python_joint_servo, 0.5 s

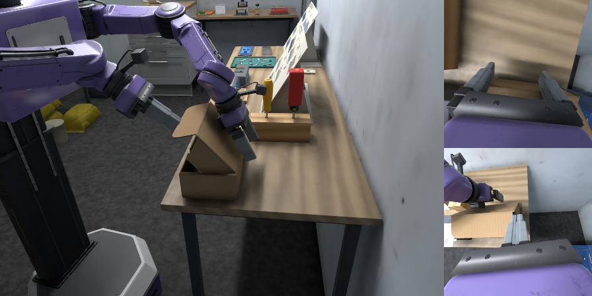R joints 107 52 71 129 27 69 57, 530 -102 216, 73 22 -65, 29 -96 1, 1. L joints 91 14 71 68 53 74 50, 664 70 77, 41 7 -91, 17 -99 0, 94. Torso joints 747. Base. Camera 854 -686 530, -29 81 -51, 95 32 -5
right.servo_j([1.876, 0.903, 1.231, 2.249, 0.477, 1.205, 1.001])
right.gripper.move(0.001)
left.servo_j([1.587, 0.253, 1.247, 1.182, 0.926, 1.299, 0.873])
left.gripper.move(0.094)
torso.move(0.747)
base.move(0.000, 0.000, 0.000)

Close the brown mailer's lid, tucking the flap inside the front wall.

right.servo_j([1.737, 0.720, 1.268, 2.169, 0.443, 0.936, 0.977])
right.gripper.move(0.005)
left.servo_j([1.587, 0.252, 1.244, 1.186, 0.918, 1.296, 0.882])
